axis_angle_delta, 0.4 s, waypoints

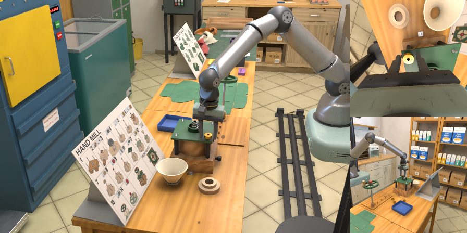R 534 300 162, 0 0 -100, 100 -5 0, 42. Base. Camera 382 1473 851, 20 -87 -46, -98 -22 -2

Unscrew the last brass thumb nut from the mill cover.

position: 0.0 0.0 0.0; rotation: 0.00 0.00 -1.00 55.2
